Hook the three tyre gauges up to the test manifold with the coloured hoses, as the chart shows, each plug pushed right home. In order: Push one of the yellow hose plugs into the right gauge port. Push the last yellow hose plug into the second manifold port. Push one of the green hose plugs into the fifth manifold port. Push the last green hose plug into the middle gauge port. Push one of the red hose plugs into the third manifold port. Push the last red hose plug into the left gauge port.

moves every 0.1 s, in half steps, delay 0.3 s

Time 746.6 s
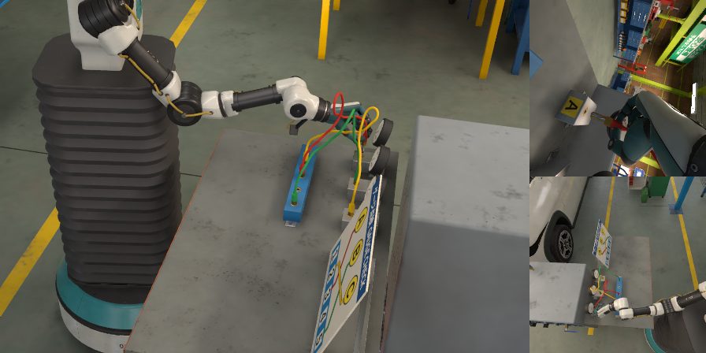C537 R578779667573542447559500581003t518533606i518556609m506546562r490543555l478543550e453766685

hold
hold
hold
hold
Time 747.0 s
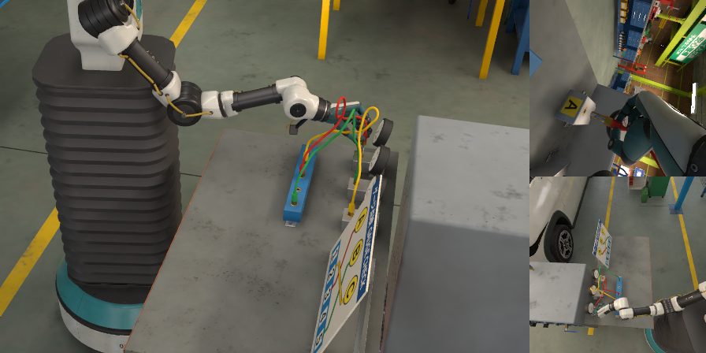C537 R578779667573542447559500581003t518533606i518556609m506546563r490543555l478543550e453766685

R497496501
R497498501498500499500
R494506504493500497500
R493512508489500496500
R493516508
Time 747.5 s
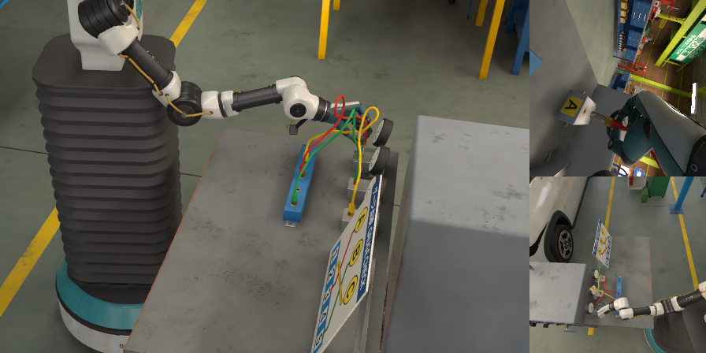C537 R578779667573542447559500581003t518533606i518556609m506546563r490543555l478543550e452766684

R496512505
R497512503498500499500
R497510501502500501500
R499504502508500512500
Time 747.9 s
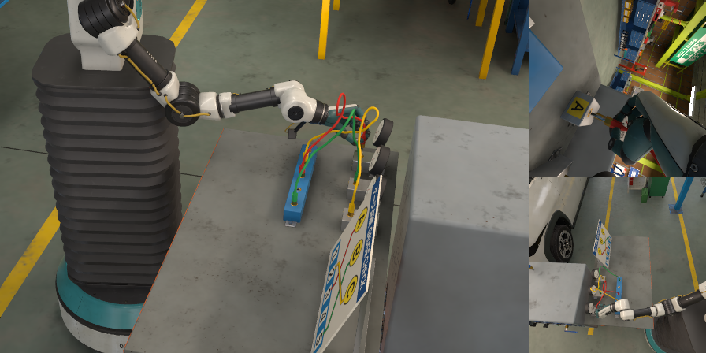C537 R577782667574538445559503581003t518533606i518556609m506546563r490543555l478543550e451767686

R500498500515500521500t498506496i503487492l501499501
R501494503521500528500t498508495i503485490
R499496502519500527500t498507496i503486492
R497494501512500518500t499506496i503487492
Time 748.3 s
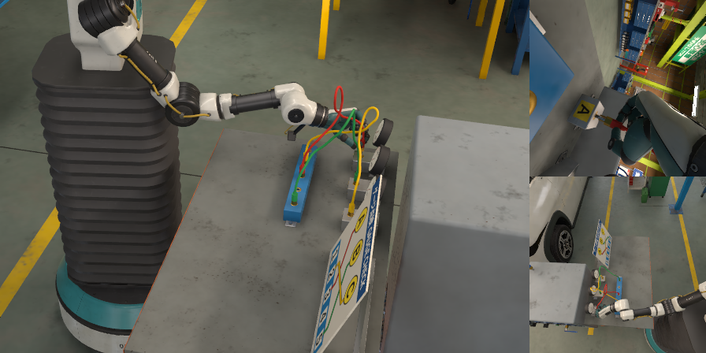C537 R577784667571545447559503581003t518533606i518556609m506546563r490543555l478542550e452766685

Rt499508495i503485490
Rt499510494i504483488
Rt499512493i504482487
Rt500515491i505480485
